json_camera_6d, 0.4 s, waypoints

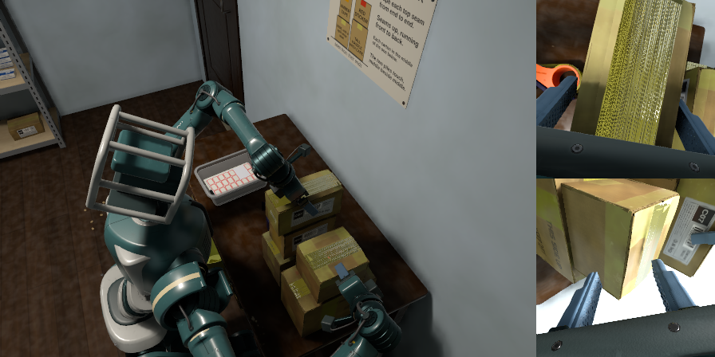R 188 237 940, -9 -22 97, -58 -78 -23, 58. L 95 50 1078, 46 44 77, 42 66 -62, 103. Base. Camera 1895, -2 -68 -73
{"right": {"position": [0.188, 0.237, 0.940], "rotation": [-0.812, 0.581, 0.054, -0.576, -0.785, -0.229], "gripper": 0.058}, "left": {"position": [0.095, 0.050, 1.078], "rotation": [0.781, -0.613, -0.119, 0.421, 0.658, -0.624], "gripper": 0.103}, "base": [0.000, 0.000, 0.000]}

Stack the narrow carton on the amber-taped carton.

{"right": {"position": [0.195, 0.241, 0.939], "rotation": [-0.984, 0.110, -0.143, -0.085, -0.982, -0.169], "gripper": 0.072}, "left": {"position": [0.094, -0.010, 1.014], "rotation": [0.782, -0.612, -0.119, 0.419, 0.657, -0.627], "gripper": 0.103}, "base": [0.001, 0.000, 0.000]}
